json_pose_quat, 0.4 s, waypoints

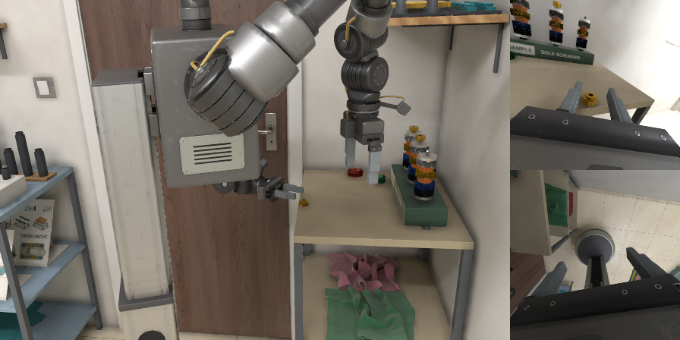R 376 -89 298, 0 0 -100, 0 -100 0, 110. L 369 398 39, 72 -69 1, -69 -72 0, 46. Base. Camera -36 -998 670, 18 92 -35, 98 -20 -4
{"right": {"position": [0.376, -0.089, 0.298], "rotation": [0.000, 1.000, 0.000, 0.000], "gripper": 0.110}, "left": {"position": [0.369, 0.398, 0.039], "rotation": [0.263, 0.654, -0.264, 0.658], "gripper": 0.046}, "base": [0.000, 0.000, 0.000]}

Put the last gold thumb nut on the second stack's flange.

{"right": {"position": [0.377, -0.088, 0.298]}, "left": {"position": [0.382, 0.389, 0.031], "rotation": [0.263, 0.655, -0.263, 0.658]}}
